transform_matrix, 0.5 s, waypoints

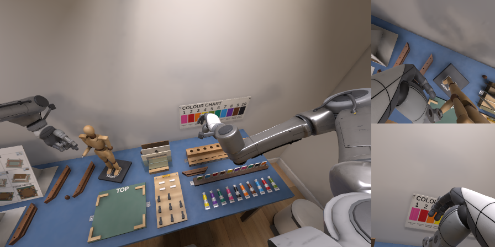R 596 -200 332, 47 23 -85, 87 -30 40, 42, tips 14 21 134, 26 79 135, 7 80 135, -11 44 71. L 666 409 272, -42 -75 -51, -26 -44 86, 13, tips 15 -30 134, 16 -72 135, 7 -47 72, -11 -45 66. Base. Head -13 42. Camera 139 -19 802, 72 -17 -67, -23 -97 0
right matrix: 0.159 0.868 0.470 0.596 0.926 -0.296 0.234 -0.200 0.342 0.397 -0.851 0.332; gripper: 0.042; thumb: 0.014 0.021 0.134; index: 0.026 0.079 0.135; middle: 0.007 0.080 0.135; ring: -0.011 0.044 0.071
left matrix: 0.870 -0.257 -0.421 0.666 -0.494 -0.436 -0.752 0.409 0.010 0.862 -0.507 0.272; gripper: 0.013; thumb: 0.015 -0.030 0.134; index: 0.016 -0.072 0.135; middle: 0.007 -0.047 0.072; ring: -0.011 -0.045 0.066
base: 0.000 0.000 0.000
head: -0.229 0.735

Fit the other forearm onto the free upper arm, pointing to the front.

right matrix: 0.159 0.868 0.470 0.595 0.926 -0.297 0.235 -0.200 0.343 0.397 -0.851 0.332; thumb: 0.014 0.022 0.134; index: 0.027 0.080 0.135; ring: -0.011 0.043 0.070
left matrix: 0.653 -0.523 -0.548 0.622 -0.734 -0.258 -0.628 0.415 0.188 0.812 -0.552 0.281; gripper: 0.015; thumb: 0.015 -0.029 0.134; middle: 0.007 -0.047 0.077; ring: -0.011 -0.044 0.071
head: -0.228 0.734
